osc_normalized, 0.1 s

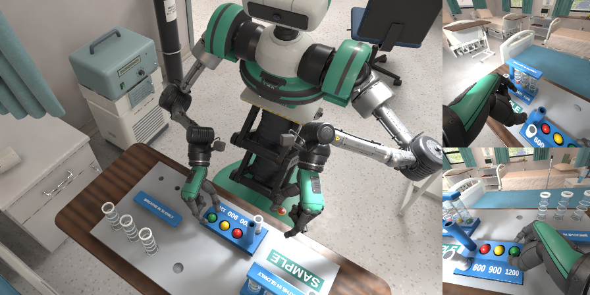R 561 51 921, 13 64 -75, 98 -19 0, 21, tips 15 22 125, 15 71 126, 7 44 67, -10 41 60, -22 41 54. L 533 239 1035, 48 -34 -81, -59 -81 0, 36, tips 15 -11 124, 15 -82 126, 7 -43 74, -10 -40 66, -22 -39 60. Base. Camera 905 310 1742, -53 -34 -78, -54 84 0

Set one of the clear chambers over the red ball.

[-0.003, -0.004, 0.009, 0.000, 0.000, 0.000, 0.52, -0.001, -0.007, 0.000, -0.007, 0.007, 0.000, 0.000, -0.002, 0.008, 0.000, 0.000, 0.000, 0.000, 0.007, 0.009, 0.000, 0.000, 0.000, 0.000, 0.000, 0.000, 0.24, 0.000, 0.000, 0.000, 0.000, 0.000, 0.000, 0.000, 0.000, 0.000, 0.000, 0.000, 0.000, 0.000, 0.000, 0.000, 0.000, 0.000, 0.000]
